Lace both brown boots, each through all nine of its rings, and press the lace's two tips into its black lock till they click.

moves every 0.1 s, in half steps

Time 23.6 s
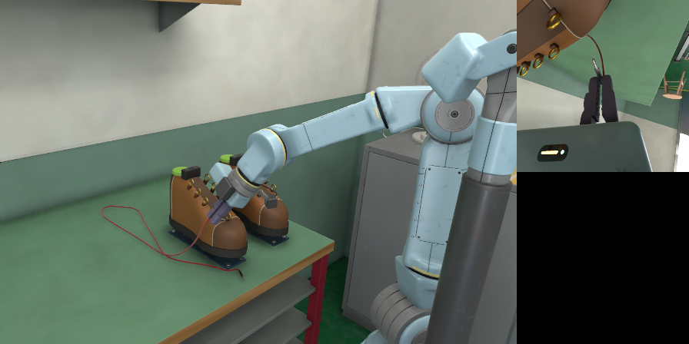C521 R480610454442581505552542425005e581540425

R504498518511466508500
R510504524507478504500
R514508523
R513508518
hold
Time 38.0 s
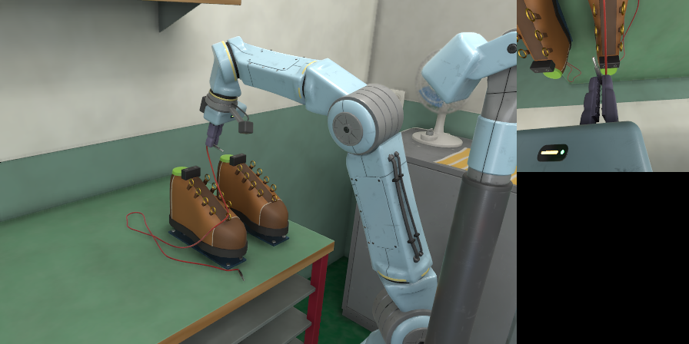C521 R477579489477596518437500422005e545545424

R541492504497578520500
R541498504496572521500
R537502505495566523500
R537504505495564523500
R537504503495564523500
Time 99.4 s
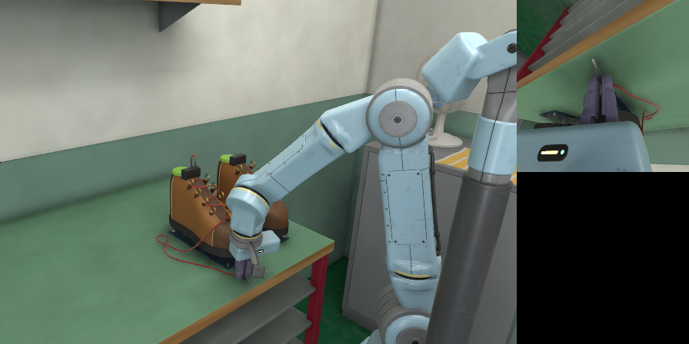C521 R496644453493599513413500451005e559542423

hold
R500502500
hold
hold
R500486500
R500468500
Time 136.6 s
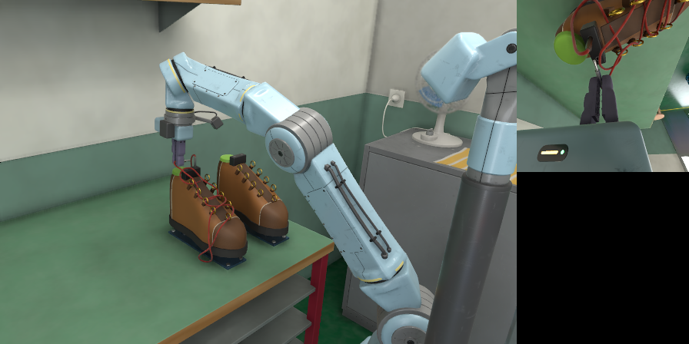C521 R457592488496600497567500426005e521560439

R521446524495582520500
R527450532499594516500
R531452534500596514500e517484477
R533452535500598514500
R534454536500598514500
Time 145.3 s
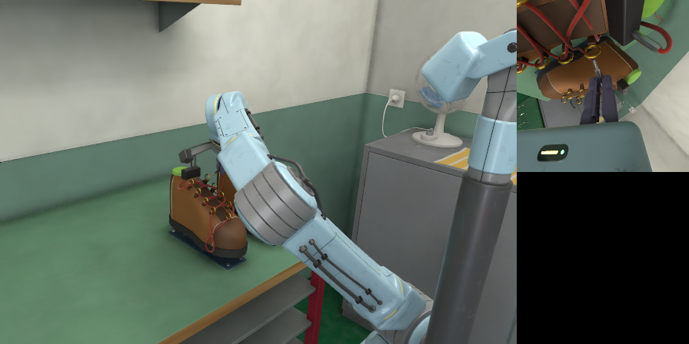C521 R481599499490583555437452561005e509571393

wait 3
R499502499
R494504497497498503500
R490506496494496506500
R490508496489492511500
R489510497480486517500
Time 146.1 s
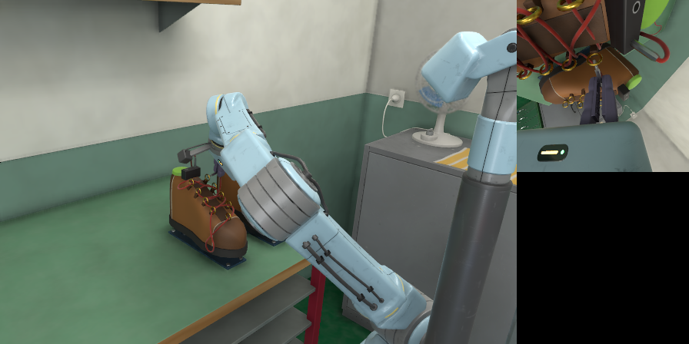C521 R479600499486584552437452561005e511569395

R491508497479484519500
R490508496482486519500
R490506493486490514500
R490504493490492510500
R491502492493494507500
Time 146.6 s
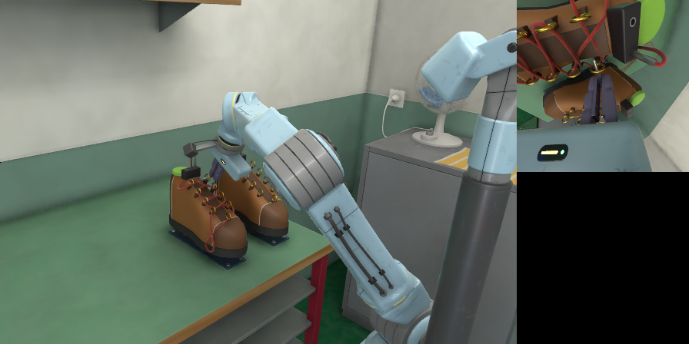C521 R476602497467588535437452561005e519560401

R493500493
R494500494
R494502494
R496502496
hold
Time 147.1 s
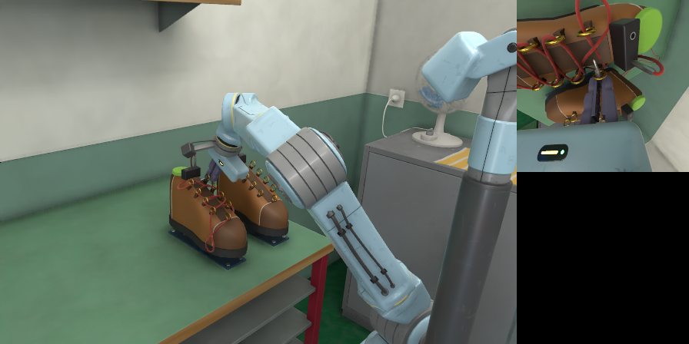C521 R475602496465588533437452561005e519560401

hold
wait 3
R500500500500500500510
R499498501500500500506
hold
hold
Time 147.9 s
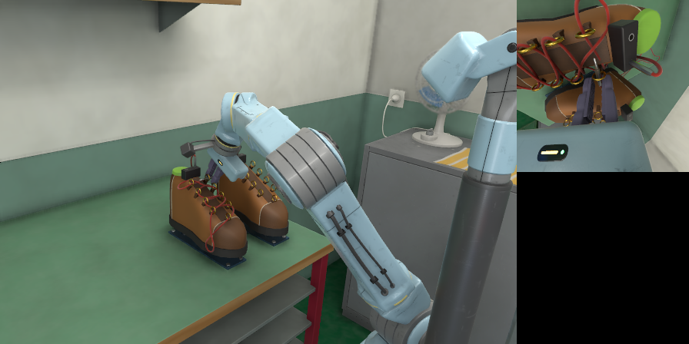C521 R474602496465588533437452561012e519560401

R504492499500500500509
R510476496
R501472484504504496508
R477486469508508491500
R464508473511508489500
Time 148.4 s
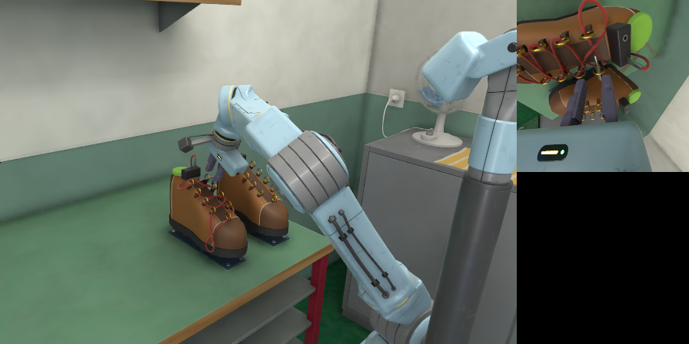C521 R473598492469588537437452561024e519562397

R473530499508506491500e456540482
R486532511504504496500
R497518506500500500500
R504504499
hold
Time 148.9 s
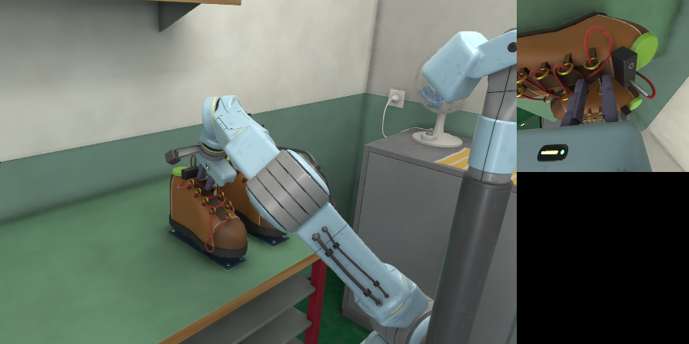C521 R470603492473587541437452561023e513567395

hold
R501500501500500500477
hold
hold
hold
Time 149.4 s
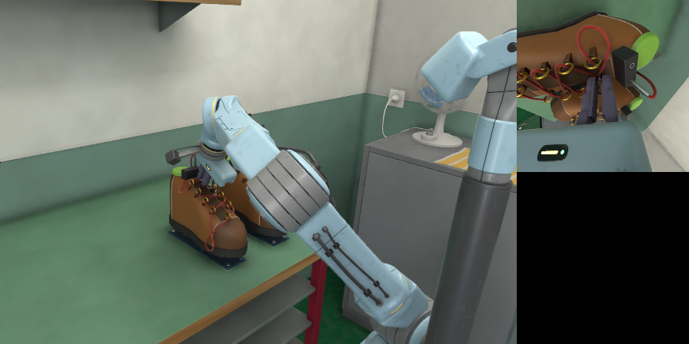C521 R470603492473587541437452561006e513567395

hold
hold
hold
hold
hold
hold
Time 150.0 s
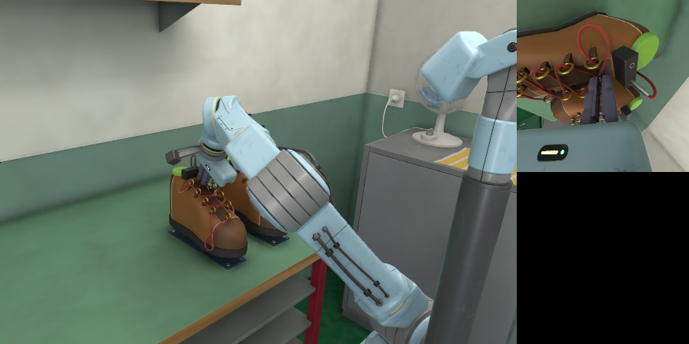C521 R470603492473587541437452561005e513567395

R500500492503474497500
R498502484500450497500
R498498482485456507500
R493494479469468517500
R493488476463476520500
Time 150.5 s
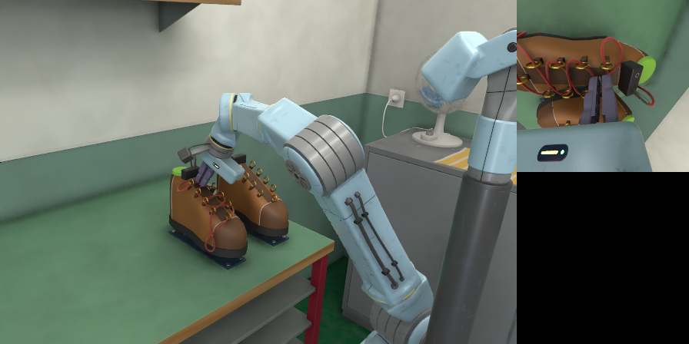C521 R469602487456588517423453544005e526555403

R496484476469480517500
R498476482482488510500
R503468491496490501500
R507466499514464489500
R510466504528434477500e513492535
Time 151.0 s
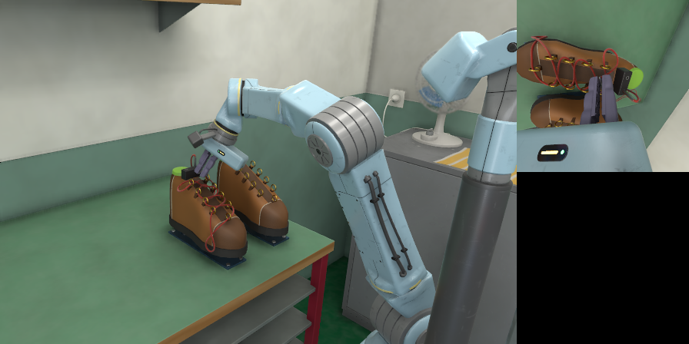C521 R470594484454589501414455525005e535549412

R507472507534420471500e499500535
R500482503535418470500e489504528
R497488503536418469500
R496490504536418469500
R493492507532418473500
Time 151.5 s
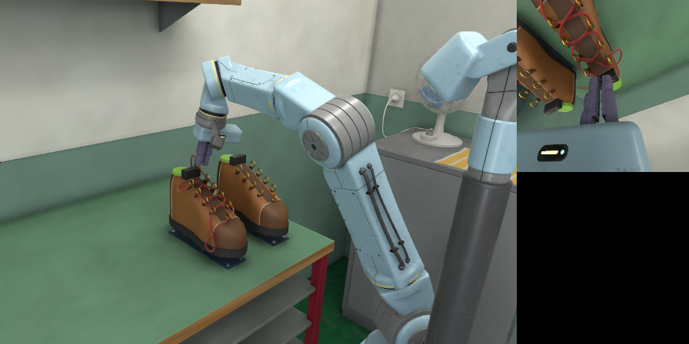C521 R470590485480598507418487444005e533550419

R490492507527416476500
R486498509517414480500e483510523
R482502510507412484500e479512533
R482504513501412487500e481514540
R483502514500412489500e481516543
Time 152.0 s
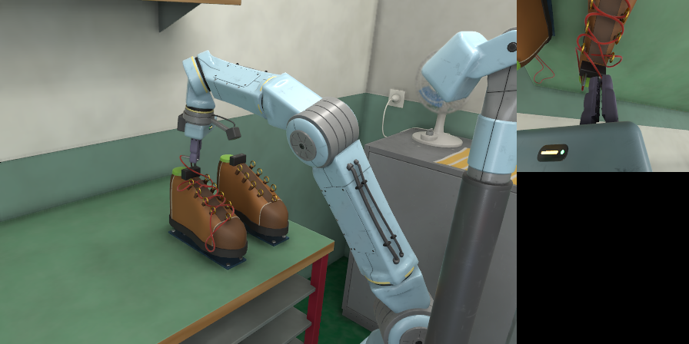C521 R466589488489599505486504401005e529553427

R480502514500410489500e476520544
R480504514500410489500e476522544
R483504514500410489500e476524544
R486506514498414487500e478524540
R494516511498434490500e486514526
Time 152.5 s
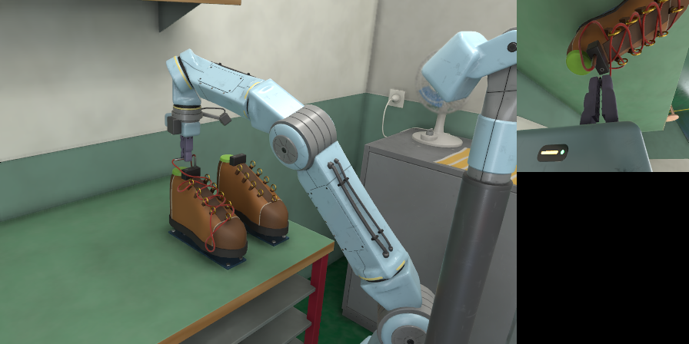C521 R461591492499600500563501422005e522559439

R506526508500462494500e501502507
R511526506501484499500e510496496
R511520506e508494494
R507512504
R501504501500500500500
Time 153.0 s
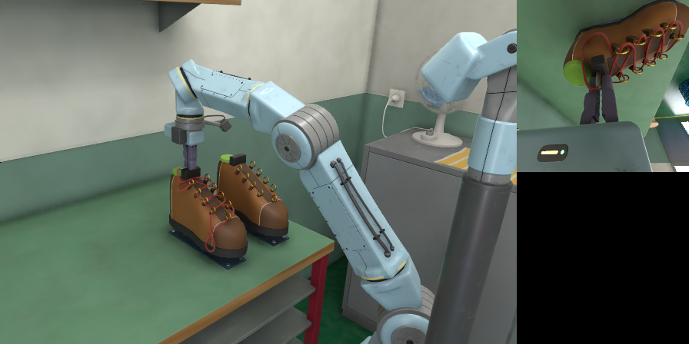C521 R464596494500600500571500430005e523559440

R500500500
hold
hold
R500500500500500500510
R500500500500500500507
hold
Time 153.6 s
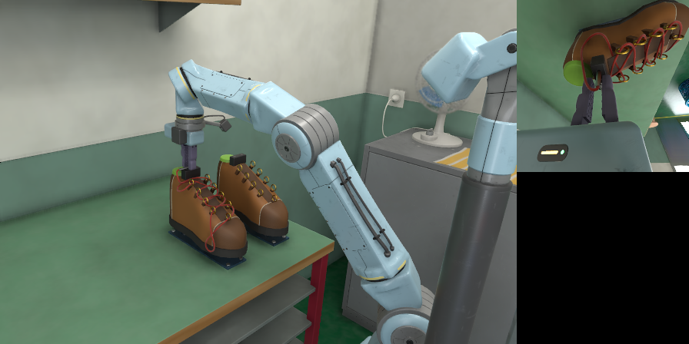C521 R464596494500600500572500430013e523559440

hold
hold
R496500493508500491500
R491498486520498483500
R484498479531498471500
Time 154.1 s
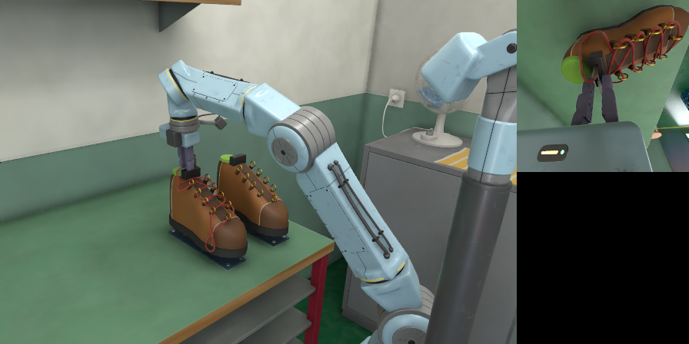C521 R462596492509599510572500431013e521559437

R486498480541500461500
R486500483550500451500
R491500489559500443500
R496502496563500439500
R499500499567500434500e433566426
